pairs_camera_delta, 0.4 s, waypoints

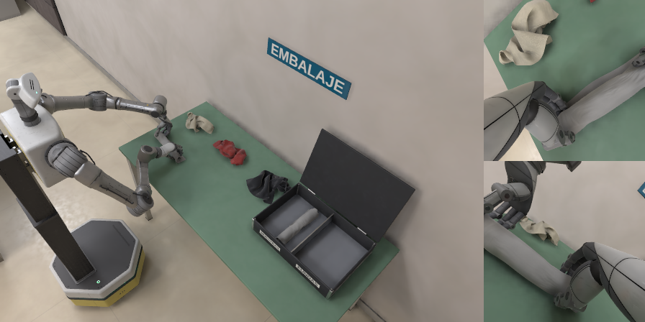R -398 -42 2138, 30 41 86, 72 -69 8, 33, tips 14 22 135, 25 70 135, 6 72 136, -11 70 132. L -511 -163 2235, -50 80 33, -60 -5 -80, 33, tips 14 -23 135, 25 -73 136, 6 -72 136, -12 -64 132. Base. Camera 1603, 2 -67 -75

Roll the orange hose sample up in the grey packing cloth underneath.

R: position x=+1 y=+0 z=+0 rotation rx=-0.3 ry=-0.2 rz=+0.0 grip=-14 thumb thumb_x=+3 thumb_y=+28 thumb_z=-7 index index_x=-2 index_y=-13 index_z=-4 middle middle_x=+0 middle_y=-8 middle_z=-3 ring ring_x=+0 ring_y=-4 ring_z=-1 | L: position x=-1 y=+0 z=-2 rotation rx=-0.2 ry=+0.2 rz=+0.2 grip=+14 thumb thumb_x=-1 thumb_y=+5 thumb_z=-1 index index_x=+0 index_y=-11 index_z=-1 middle middle_x=+0 middle_y=-11 middle_z=-1 ring ring_x=+0 ring_y=-17 ring_z=+0 | base forward=+0 left=+1 turn_left=+0.0
